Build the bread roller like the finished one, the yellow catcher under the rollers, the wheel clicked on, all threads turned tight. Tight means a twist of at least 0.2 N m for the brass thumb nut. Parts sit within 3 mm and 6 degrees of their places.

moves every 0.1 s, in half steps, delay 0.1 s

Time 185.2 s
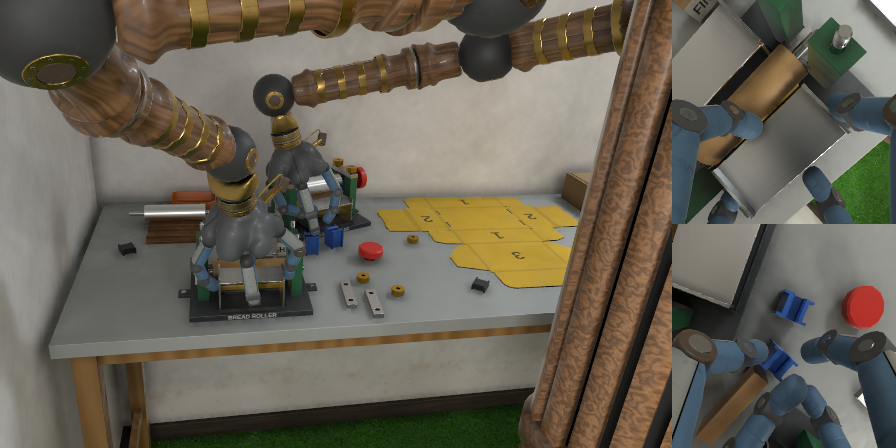C524 R495629534529595506521500402049t500466679i535500678m500534679r513500645e576536532 L471632475507593536598486517112t500564679i540500674m501433679r460500674e447513363

Rr504500494
Rr504500494
Rr504500494
Rr504500494
Rr504500494
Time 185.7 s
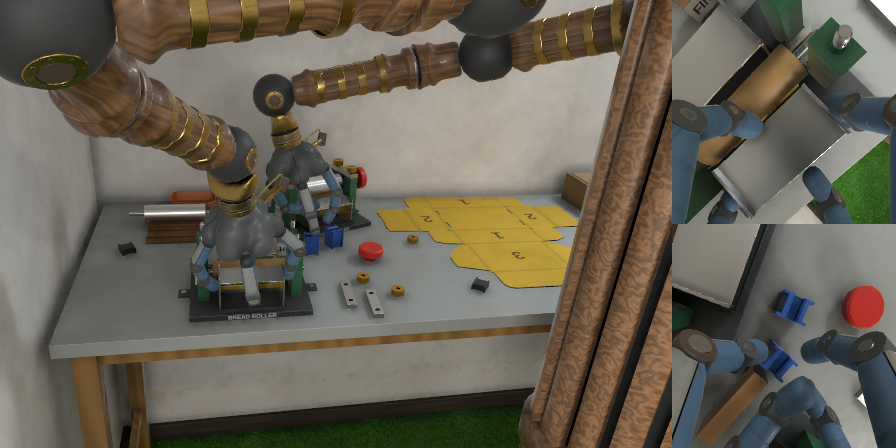C524 R495629534529595506521500402049t500466679i535500678m500534679r519500637e576536532 L471632475507593536598486517112t500564679i540500674m501433679r460500674e447513363

Rr504500494
Rr503500494
Rr503500494
Rr503500494
Rr504500490 Lt500488498m499518497
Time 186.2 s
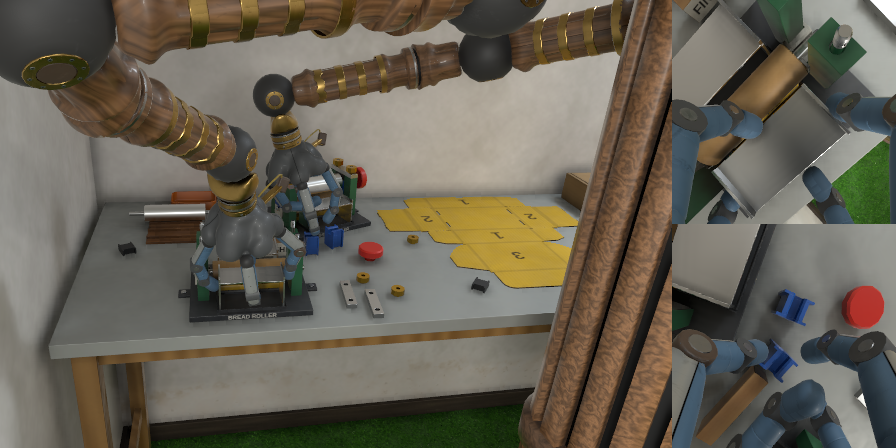C524 R495629534529595506521500402049t500466679i535500678m500534679r524500628e576536532 L471632475507593536598486517112t500564679i540500674m501433679r460500674e447513363

R504504498 Lt500496499m500506499
R504512498499500502500r501500493 Lt500501500m500499500
R504522498r500500495 Lt500501500i502500500m501499500r498500500
R503528500r499500495 Lt500502500i503500500m501499500r497500500
R504528498r499500495 Lt500502500i503500500m500498500r497500500
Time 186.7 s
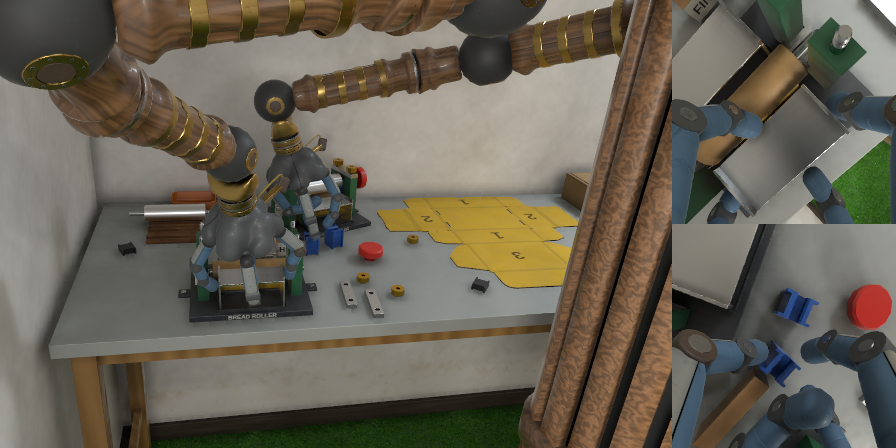C524 R495635534529595506521499402049t500466679i535500678m500534679r526500616e575538530 L471632475507593536598486517117t500567679i542500674m501430679r458500674e447513363

R504524498502500501500 Lt500506500i509500501m500495500r491500501
R504520498 Lt500510500i522500503m500490500r478500503
R501518498 Lt500513500i530500504m500487500r470500504
R503510500 L503500500t500507500i525500503m500492500r475500503
Lt500502500i515500501m500497500r485500501
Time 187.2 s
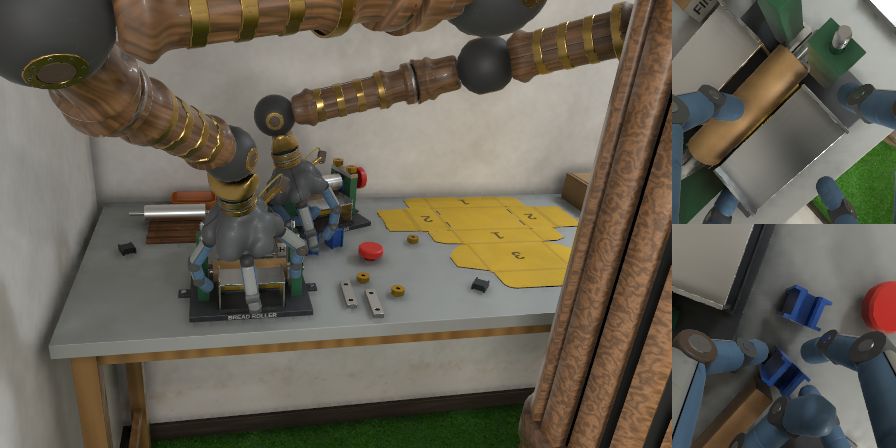C524 R495640534529596506521500402049t500466679i535500678m500534679r526500613e575541528 L471632475507593536598486517142t500579679i570500678m501418679r430500679e447513363

Lt500497500m500502500
Lm500503500r497500500
Rt500508501m500494500 Lm500504500
Rt500508502 Lm500504500
Rt500509501m500494501
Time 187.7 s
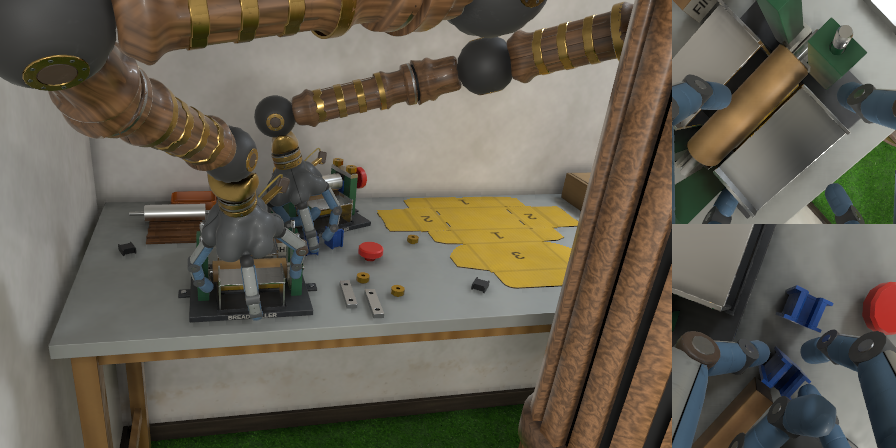C524 R495640534529596506521500402039t500472680i535500678m500531679r526500613e575541528 L471632475507593536598486517135t500577679i576500678m501422679r424500679e447513363

Rt500508499m500494500
Rm500494500
Rm500493499
Rm500494499
hold
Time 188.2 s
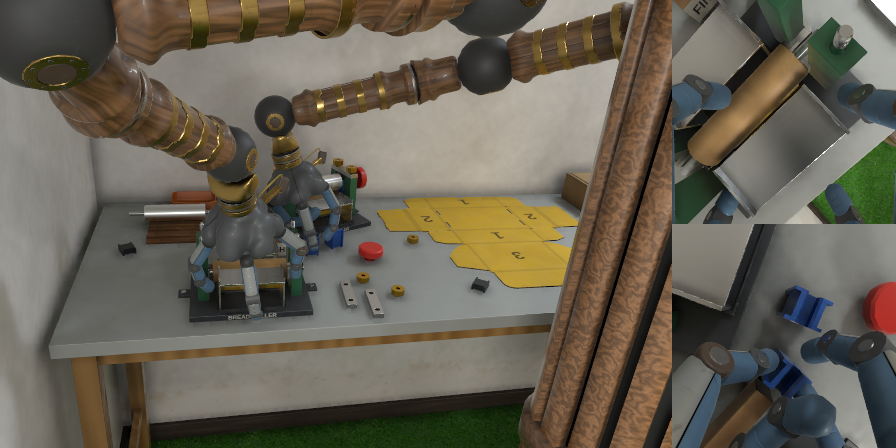C524 R495640534529596506521500402024t500479679i535500678m500522679r526500613e575541528 L471632475507593536598486517134t500577679i576500678m501423679r424500679e447513363

Rt500501499m500496499
Rt500503499m500494499
Rt500504498m500493498
Rt500506498m500492497
Rt500507497
Rt500508496m500492495
R503494497
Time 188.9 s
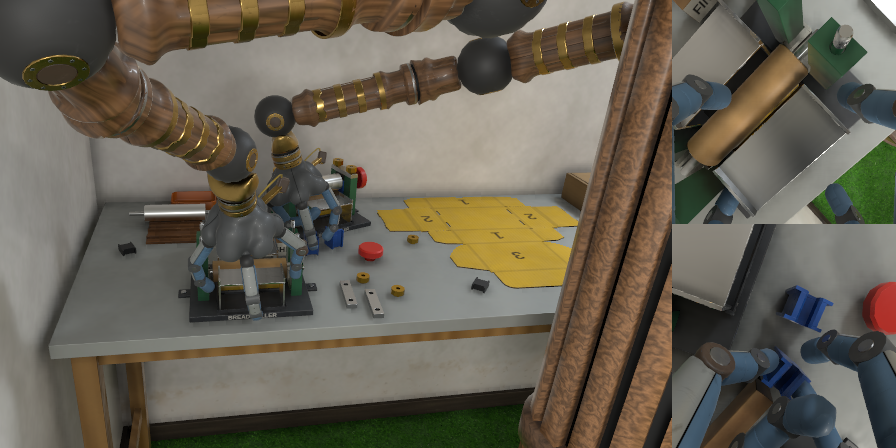C524 R495640534529596506521500402021t500480679i535500678m500520680r526500613e575541528 L471632475507593536598486517134t500577679i576500678m501423679r424500679e447513363

R504490495
R515490489
R525496479e513498516
R531498471
R533496470
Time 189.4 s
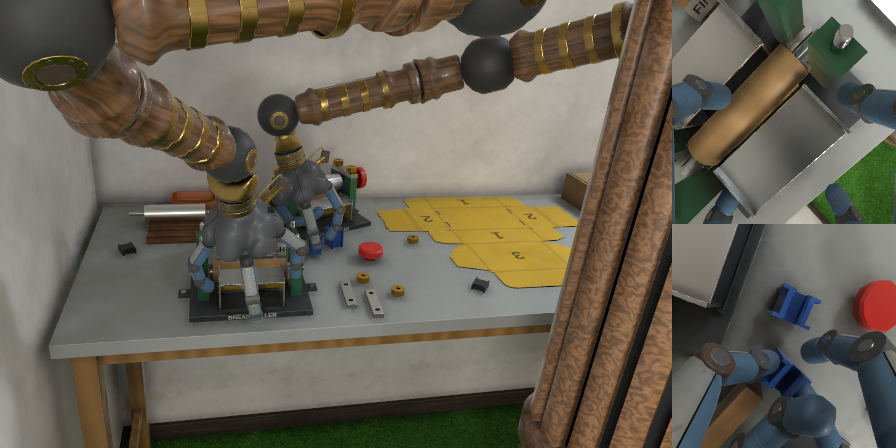C524 R498639531528596507521500402021t500481679i534500678m500521679r526500613e579541533 L471632475507593536598486517134t500577679i576500678m501423679r424500679e447513363

R531498471
R526500475
R516502484
R507502495
R503502500
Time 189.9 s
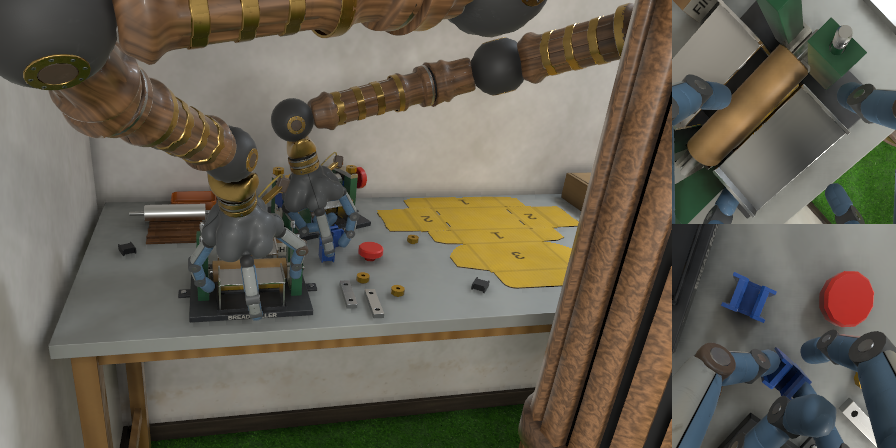C524 R504639525528596507521500402021t500481679i534500678m500521679r526500613e583543536 L471632475507593536598486517134t500577679i576500678m501423679r424500679e447513363

R501502498
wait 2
R504498498
hold
Rt500492499m500506500
hold
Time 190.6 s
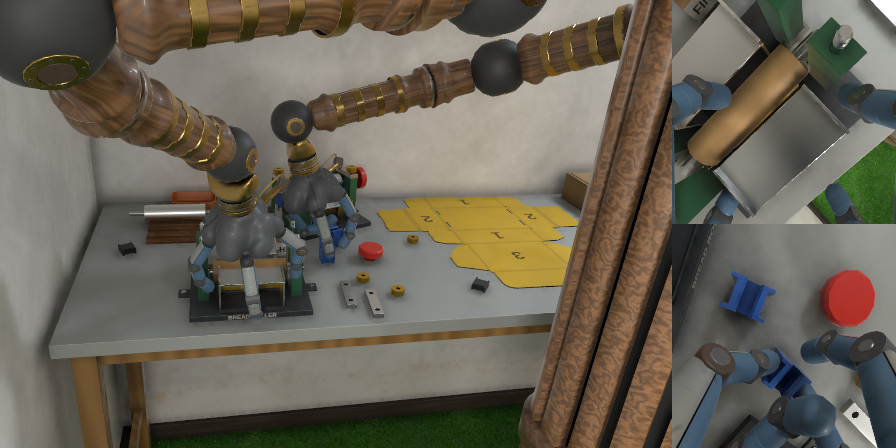C524 R504640525529596506521500402021t500481679i535500678m500521679r526500613e583543536 L471632475507593536598486517134t500577679i576500678m501423679r424500679e447513363

Rt500491499m500506500
Rt500489500m500506500
Rt500491501m500506499
Rt500495501m500507500
Rt500499501m500506500
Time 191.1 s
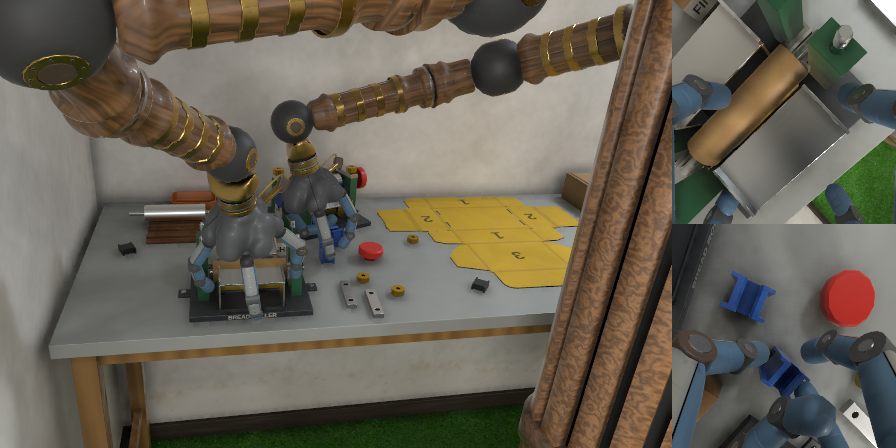C524 R504640525529596506521500402045t500465678i535500678m500530678r526500613e583543536 L471632475507593536598486517134t500577679i576500678m501423679r424500679e447513363

hold
hold
hold
R503478500
R503458500
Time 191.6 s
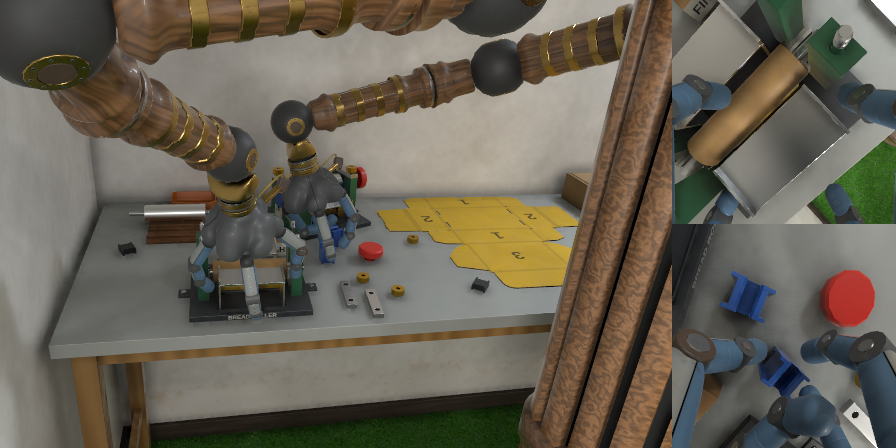C524 R504638525529596506521500402050t500465679i534500678m500535679r526500613e584543537 L471632475507593536598486517134t500577679i576500678m501423679r424500679e447513363

R503450500
R503456500e495476509
R504472498
hold
hold
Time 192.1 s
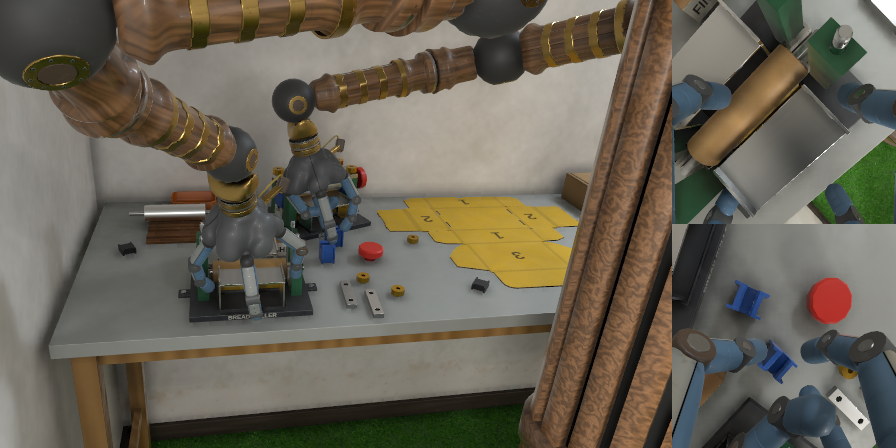C524 R504630525528596506521500402050t500465679i534500678m500535679r526500613e584538540 L471632475507593536598486517134t500577679i576500678m501423679r424500679e447513363

R501498498
hold
hold
Rr496500511
Rr496500512
Rr495500511
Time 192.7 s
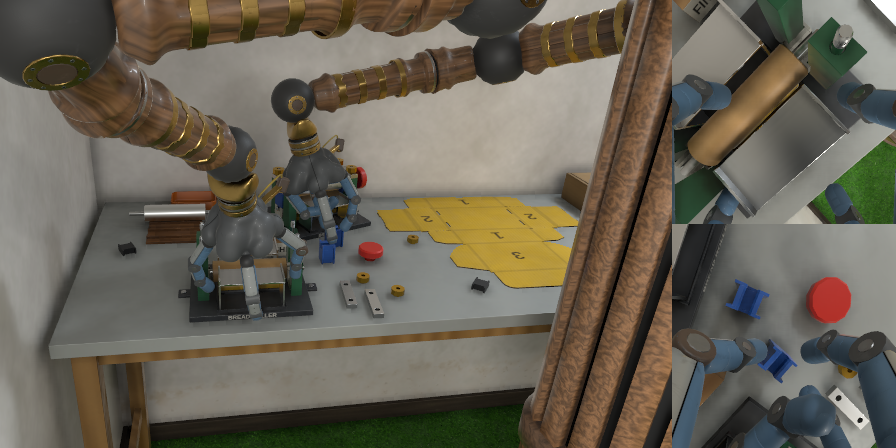C524 R504630525529596506521500402050t500465679i534500678m500535679r524500619e584538540 L471632475507593536598486517134t500577679i576500678m501423679r424500679e447513363

Rr495500511
Rr494500511
Rr494500511
Rr493500511
Rr493500511
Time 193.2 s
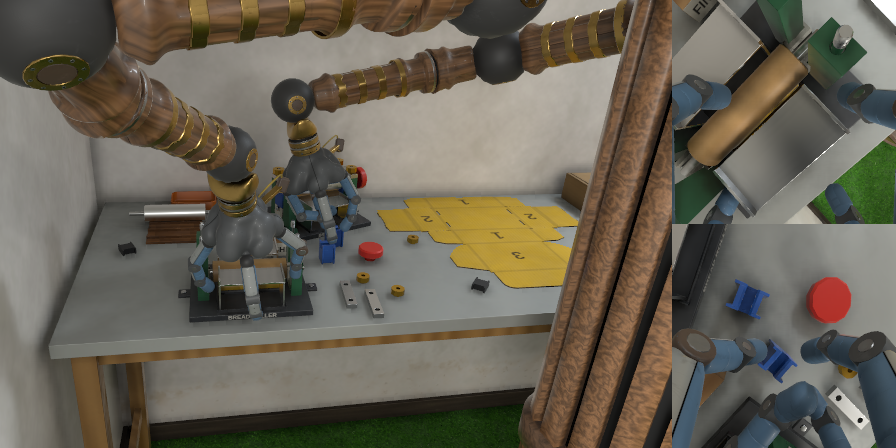C524 R504630525529596506521500402051t500465679i534500678m500535679r516500636e584538540 L471632475507593536598486517134t500577679i576500678m501423679r424500679e447513363

Rr492500510
Rr491500510
Rr491500510
Rr491500510
Rr506500499
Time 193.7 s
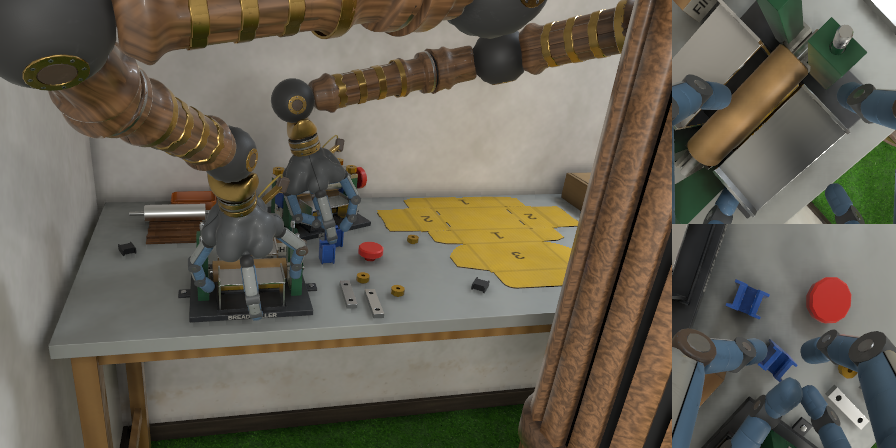C524 R504630525529596506521500402051t500465679i534500678m500535679r503500652e584538540 L471632475507593536598486517134t500577679i576500678m501423679r424500679e447513363

Rr490500509
Rr489500509
Rr489500509
Rr489500508
Rr488500508
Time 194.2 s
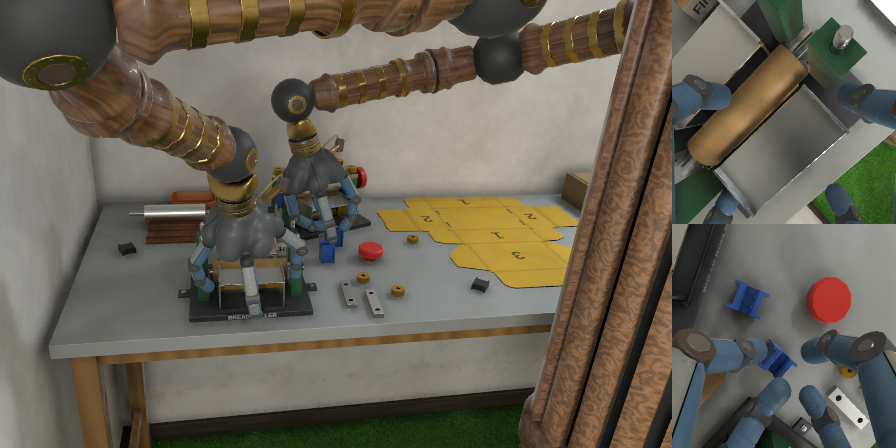C524 R504630525529596506521500402051t500465679i534500678m500535679r493500663e584538540 L471632475507593536598486517134t500577679i576500678m501423679r424500679e447513363

Rr488500507
Rr487500507
Rr487500506
Rr488500506
Rr491500504
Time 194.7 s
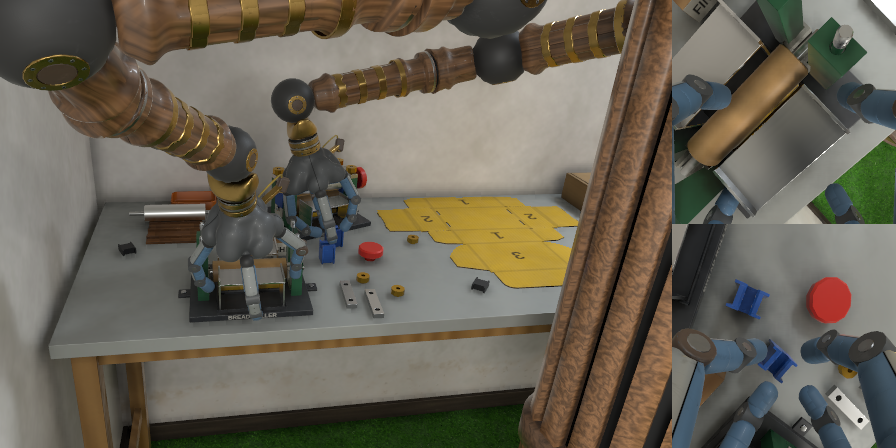C524 R504630525529596506521500402051t500465679i534500678m500535679r474500674e584538540 L471632475507593536598486517134t500577679i576500678m501423679r424500679e447513363

Rr493500504
hold
R503498500500502500500t500503500i498500500m500498500r499500501
R503496500503512503500t500502499i498500499m500497499r502500499
R504494498505524507500t500510496i486500494m500486494r514500494
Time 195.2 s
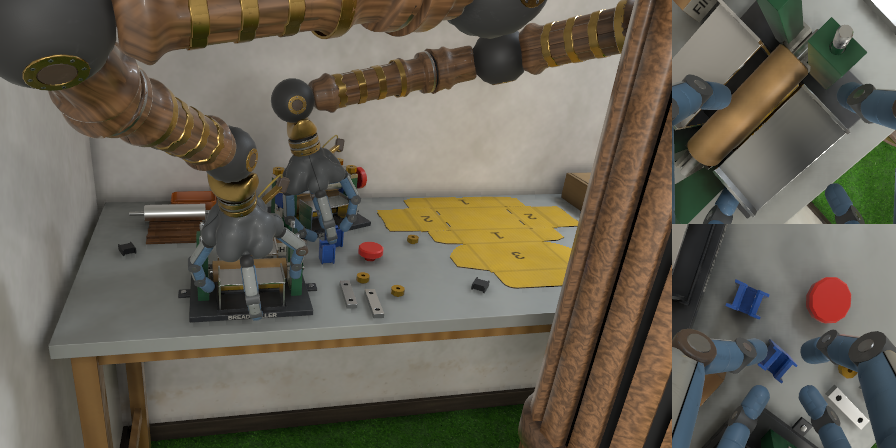C524 R504630526529596506519500402048t500466679i534500678m500534679r466500679e585538540 L471632475507593536598486517134t500577679i576500678m501423679r424500679e447513363

R504490498510540510500t500502500i497500500m500497500r503500500
R504488501513556513500t500507498i491500497m500491497r509500497
R506488499513568516500t500497502i505500503m500505503r495500503e529510519
R506490499512574517500t500504498i495500498m500495498r505500498e533512520
R506494499512576517500t500496502i505500503m500505503r495500503
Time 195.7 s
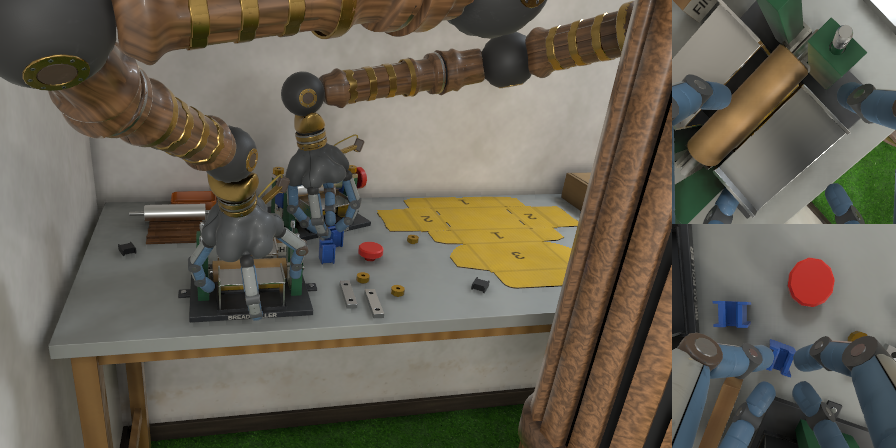C524 R504627525518598504463510408036t500472677i527500677m500527677r473500677e593541545 L471632475507593536598486517134t500577679i576500678m501423679r424500679e447513363

R506500499509576518500
R506506499504576517500
R506512499503576515500e533534504
R506516499501570514500e528532500
R506518499501562511500e527534496
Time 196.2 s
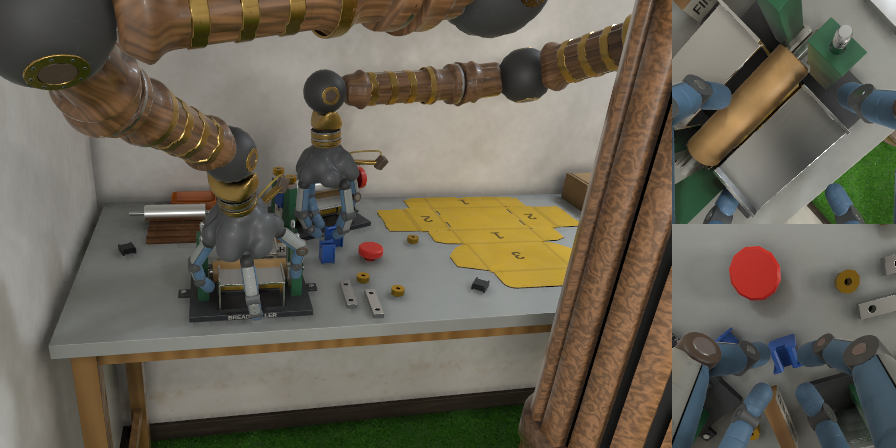C524 R504629526506600501413506450042t500469679i530500679m500530679r470500679e603550548 L471632475507593536598486517134t500577679i576500678m501423679r424500679e447513363

R504514498500546510500e519528495
R503508500499530507500 L503494497
R503502500500514503500 L503480497e495478506
L503462500
L503434500
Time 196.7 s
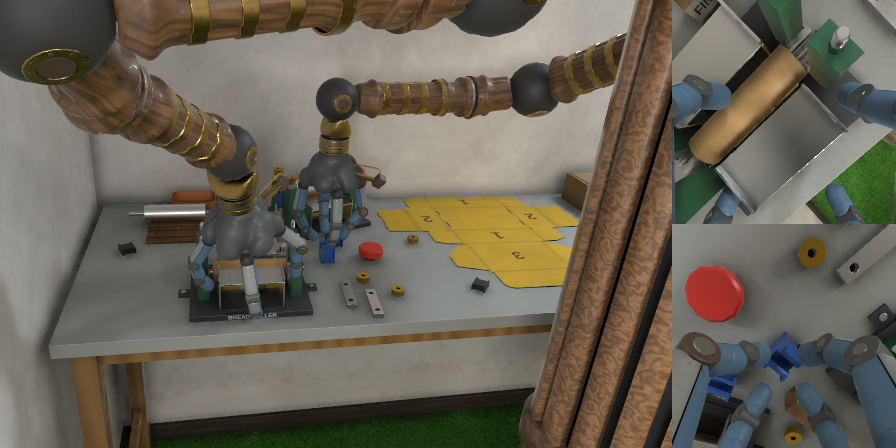C524 R504632526500600500402500480042t500469679i530500679m500530679r470500679e607555547 L471630475507593536598486517134t500577679i576500678m500423679r424500679e447508363

Re494502498 L500410500e497416503
L494394508e496394515
L482392522497500500500e492382532
L457412545492500501500
L437440567489500501500
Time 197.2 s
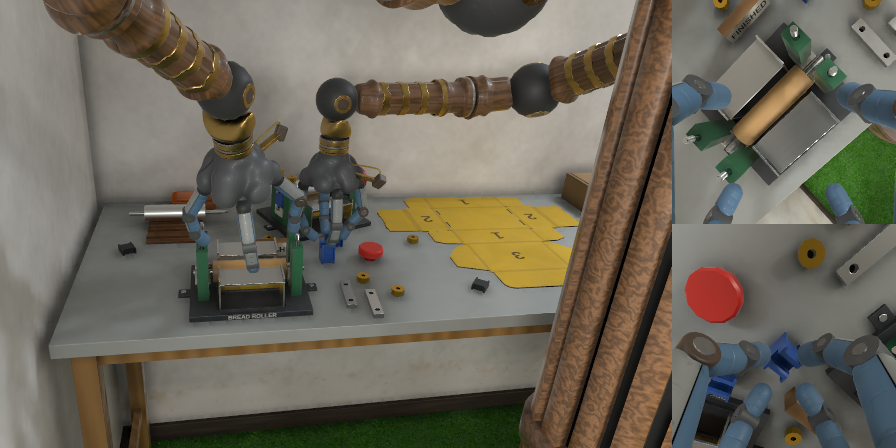C524 R505632525500600500402500480042t500469679i530500679m500530679r470500679e607555547 L467605478506594534598487518134t500577679i576500678m500423679r424500679e445482369

L420468582486500501500e464458613
L414486585485500503500e464482613
L417494585486500504500e468506611
L418498583486500504500e473514608
L418502583485500506500e477522610
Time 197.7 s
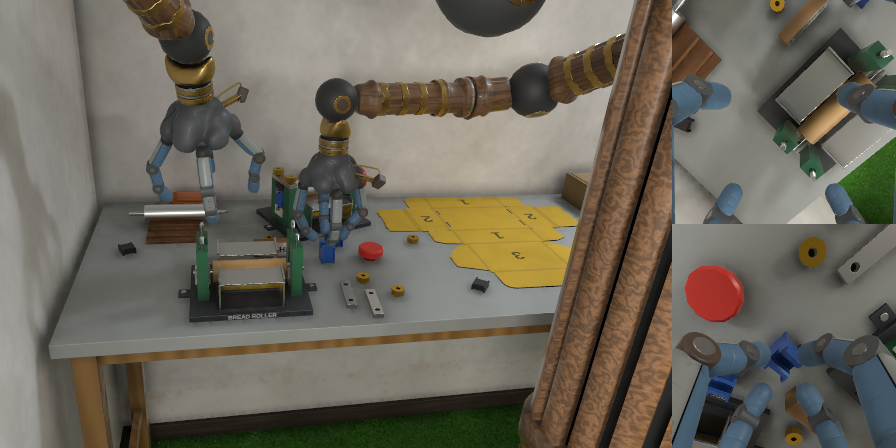C524 R504632526500600500402500479042t500469679i530500679m500530679r470500679e607555547 L444599500505598521598491519134t500577679i576500678m501423679r424500679e436477398

L418504583485500506500e481530611
L417506585485500506500e487532614
L417506582485500506500e493538616
L425506575488500505500e499538605
L437504564489500507500e504536599
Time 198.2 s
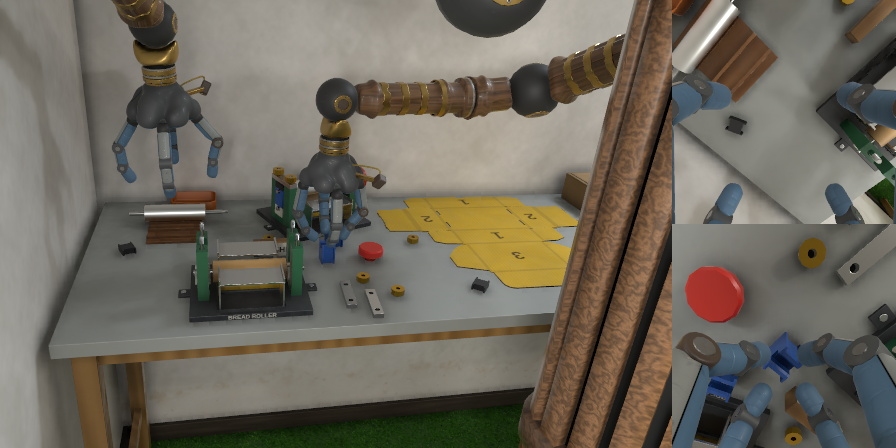C524 R504632526500600500402500479042t500469679i530500679m500530679r470500679e607555547 L421601523503600506598496520134t500577679i576500678m501423679r424500679e433485428

R503498497 L453504544491500505500e506530580
L470502527
L485500511499500504500
hold
hold
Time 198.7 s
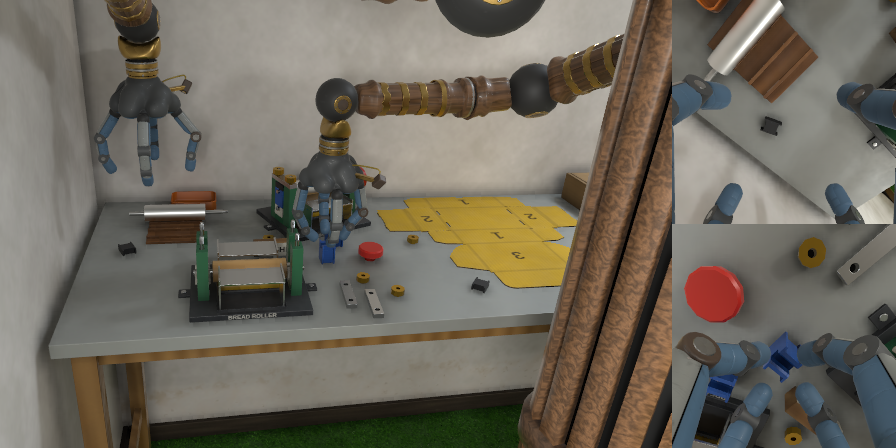C524 R504632525500600500402500479042t500469679i530500679m500530679r470500679e607555547 L411602532501600501598499520134t500577679i576500678m501423679r424500679e434489438

hold
R502504501
R503512503500498500500
R503520500
R501524498
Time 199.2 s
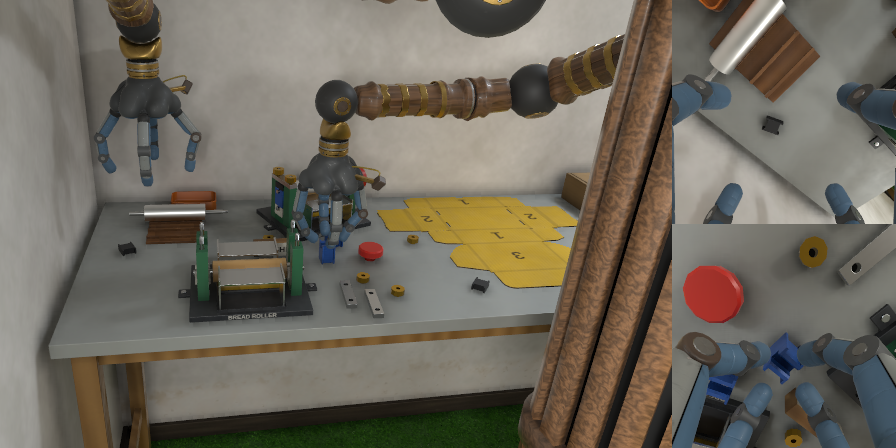C524 R504634526500600500402500479042t500469679i530500679m500530679r470500679e607556546 L411602532500600501598499520134t500577679i576500678m501423679r424500679e434489438

R501524498
R503522500
R504514498
hold
hold
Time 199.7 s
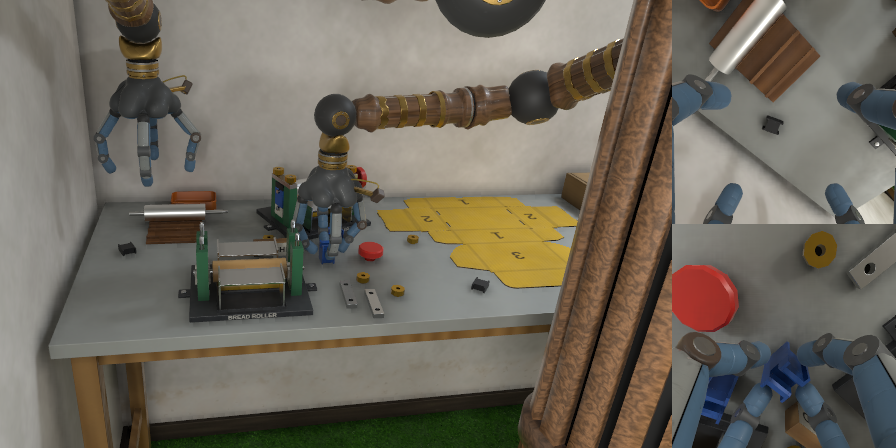C524 R504640526500600500402500479042t500469679i530500679m500530679r470500679e607558545 L411602532500600501598499520134t500577679i576500678m501423679r424500679e434489438

hold
Rt500505500i495500500m500495500r505500500
hold
Rt500505500i495500500m500495500r506500500
Rt500505500i495500500m500495500r506500500
Rt500505500i495500500m500495500r506500500
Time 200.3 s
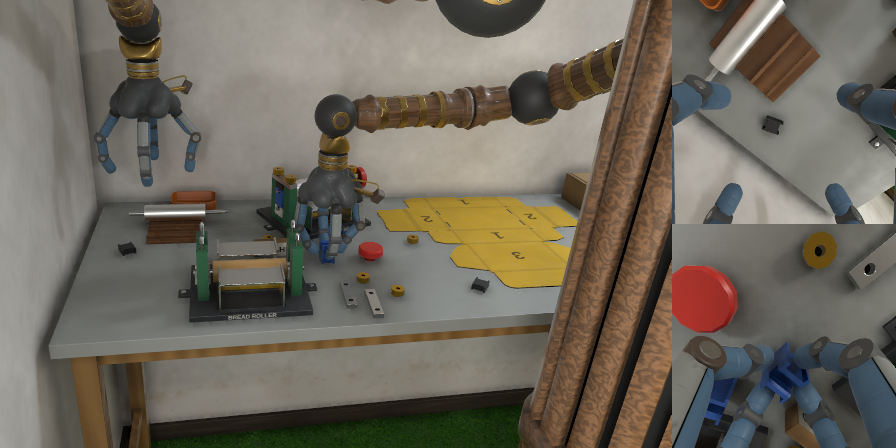C524 R504640526500600500402500479030t500475679i525500679m500525679r476500679e607558545 L411602532500600501598499520134t500577679i576500678m501423679r424500679e434489438

Rt500505500i495500500m500494500r506500500
Rt500503500i494500500m500494500r506500500
R501494498t500501499i499500499m500498499r502500499
R501478496t500510494i486500492m500485491r514500491
R498456490t500519489i474500483m500472482r527500482e491480508
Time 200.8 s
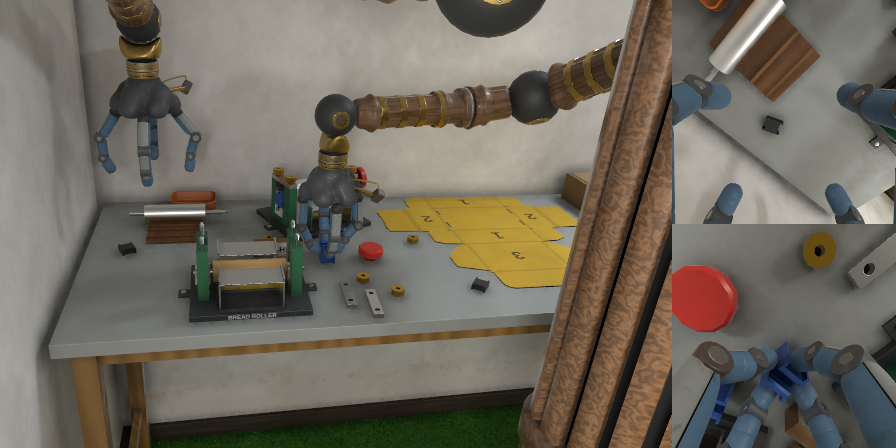C524 R504638525500600500402500479023t500478679i521500679m500521679r480500679e607558545 L411602532500600501598499520134t500577679i576500678m501423679r424500679e434489438

R492426478t500525484i465500476m500464475r535500475e481466510
R484402463i466500477m500465476r534500477e469458506
R475392446500500500500t500524485e454456496
R468392432e443456487
R464398421e433454478
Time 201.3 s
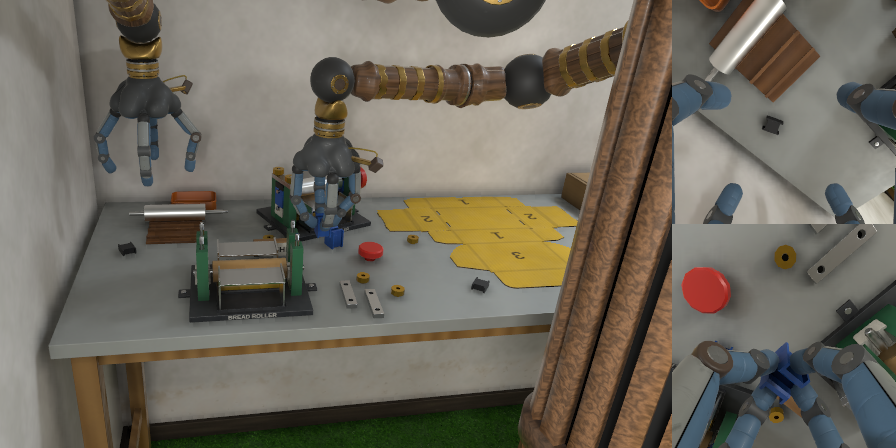C524 R499616516499600500402499479021t500480678i519501678m500520679r481500678e598547546 L411602532500600501598499520134t500577679i576500678m501423679r424500679e434489438

R461412419500502500500e430456471
R461458419
R465508427498502499500
R480536455
R494540482
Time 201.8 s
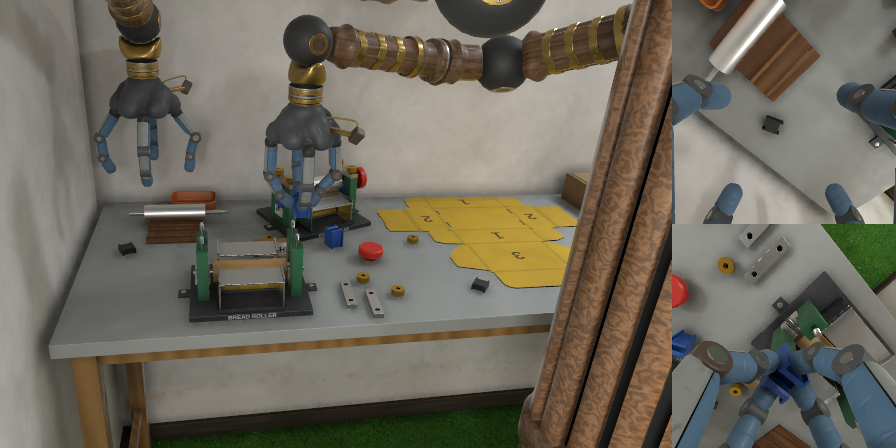C524 R489604495501600500402501480021t500480678i519501678m500520679r482500678e584543537 L411602532500600501598499520134t500577679i576500678m501423679r424500679e434489438

R503524497
hold
hold
hold
hold
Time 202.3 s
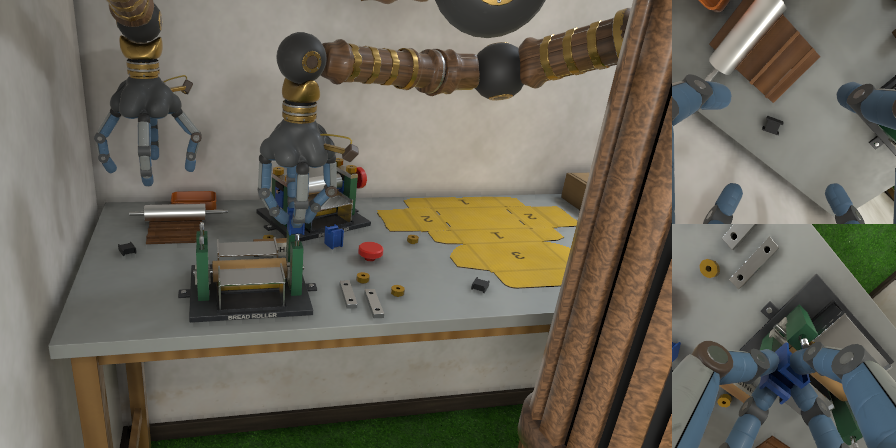C524 R488609495500600500402500480021t500480678i519501678m500520679r482500678e584545536 L411602532500600501598500520134t500577679i576500678m501423679r424500679e434489438

hold
Ri506500500r494500500
hold
Ri514500506r486500506
Rt500523486i514500505r486500505
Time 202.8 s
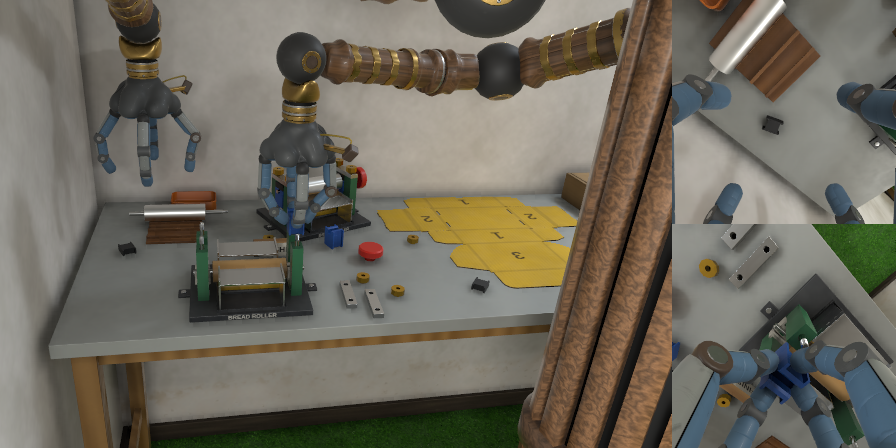C524 R488609494500600500402500480021t500480678i524501678m500520679r477500678e584545536 L411602532500600501598499520134t500577679i576500678m501423679r424500679e434489438

Ri515500505r485500505
Ri515500504r485500504
Ri515500504r485500504
Ri515500503r485500503
Ri516500502r484500502
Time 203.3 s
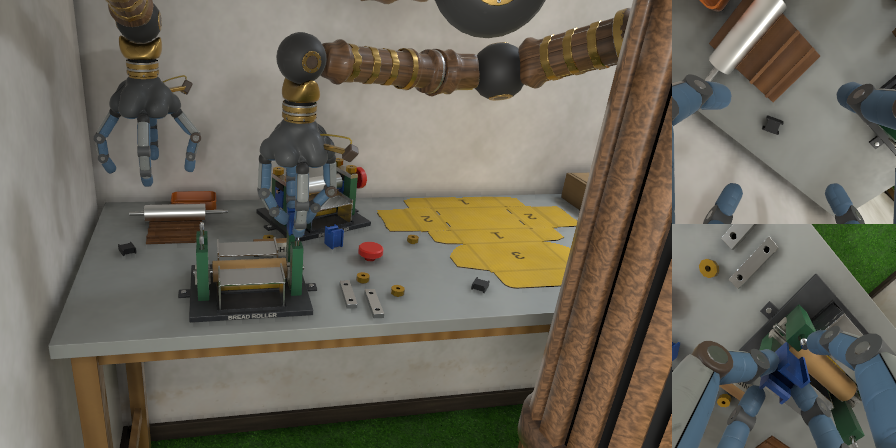C524 R488609494500600500402500480021t500480678i547501686m500520679r453500687e584545536 L411602532500600501598499520134t500577679i576500678m501423679r424500679e434489438

Ri516500502r484500502
Ri516500501r484500501
hold
R503500497
R504506498500500503500
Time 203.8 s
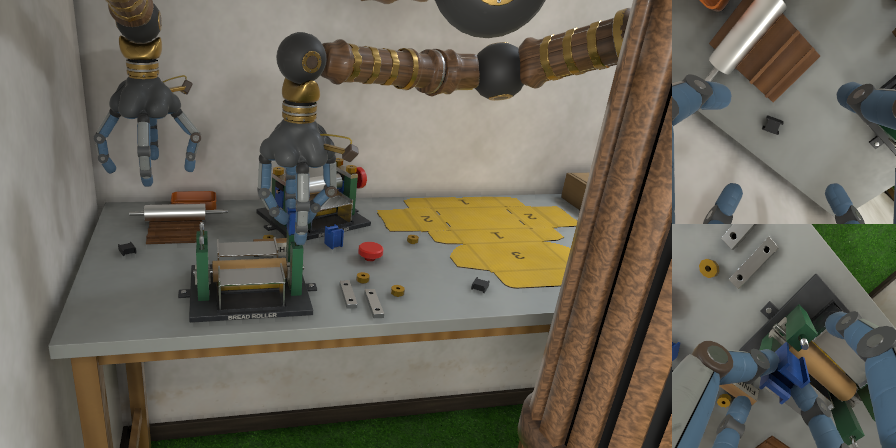C524 R488609494500600500402500480021t500480678i569501689m500520679r432500689e584545536 L411602532500600501598499520134t500577679i576500678m501423679r424500679e434489438

R504512498500502503500
R503512500499502502500
R503508500
R503506500
R503504500
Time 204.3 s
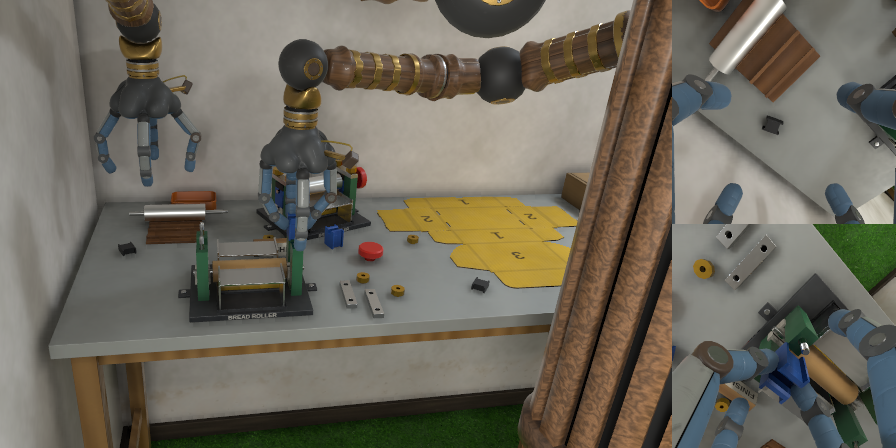C524 R488612494499600499402499481021t500479679i570501688m500520679r431500689e585547536 L411602532500600501598499520134t500577679i576500678m501423679r424500679e434489438

R504506498
R504510498
hold
hold
R501498498
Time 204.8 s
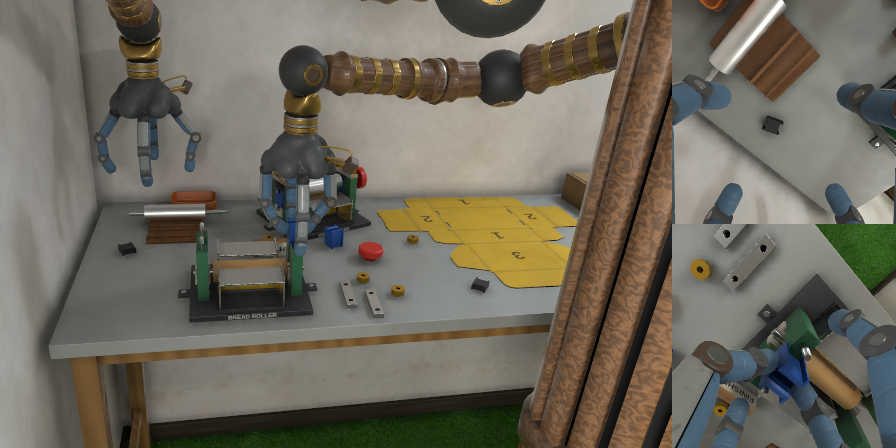C524 R488614494499600499402499481021t500479679i570501688m500520679r431500689e586548535 L411602532500600501598499520134t500577679i576500678m501423679r424500679e434489438

hold
R503500500
R504514498e495498496
R504532498
R501542498
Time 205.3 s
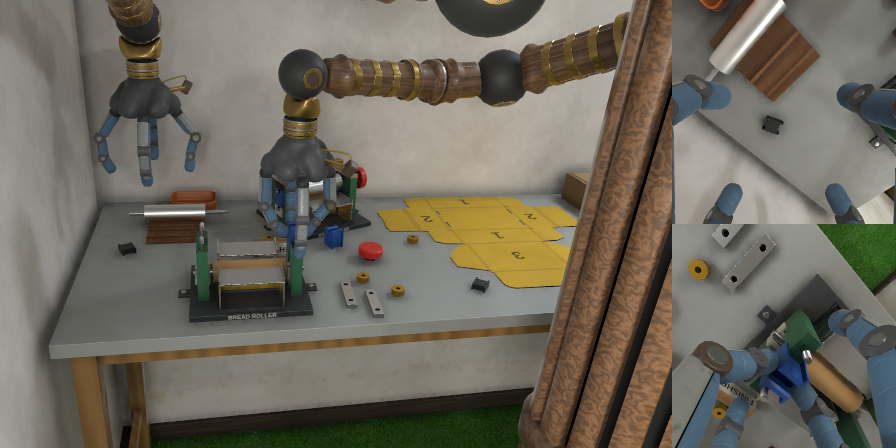C524 R488618494499600499402499481021t500479679i570501688m500520679r431500689e586549535 L411602532500600501598499520134t500577679i576500678m501423679r424500679e434489438

R501544498
R503534500
R504522498
R504510498
hold
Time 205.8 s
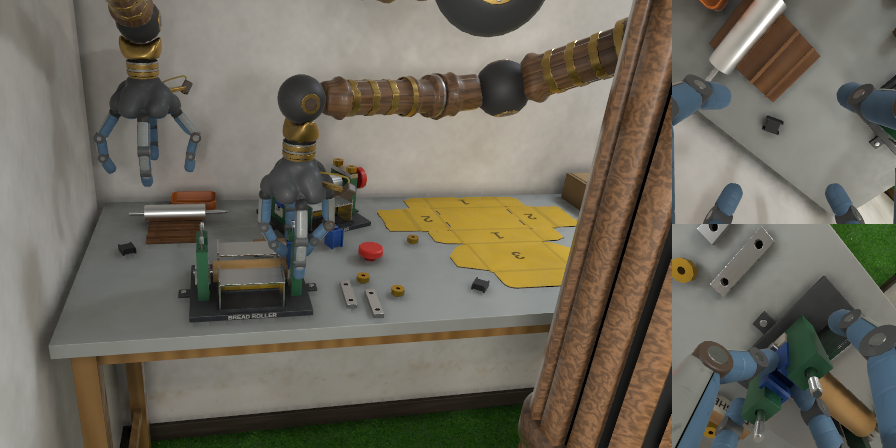C524 R488626494499600499402499481021t500479679i570501688m500520679r431500689e587553533 L411602532500600501598499520134t500577679i576500678m501423679r424500679e434489438

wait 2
Rt500492499i506499498m500506500r494500498
hold
Rt500491499i506500498r494500498
Rt500490499i506500498m500506500r494500498
Rt500489501i506500498m500506500r494500498
